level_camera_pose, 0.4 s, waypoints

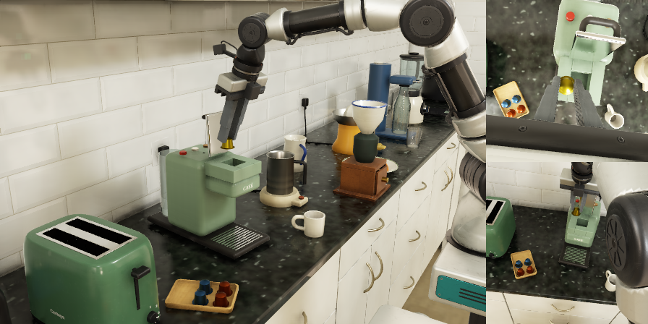R -39 313 1170, -26 94 22, 65 0 76, 24. Camera 631, 0 31 95, 100 0 0
R490578542474594522565500576024

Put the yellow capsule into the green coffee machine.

R494579550475594523567500575022
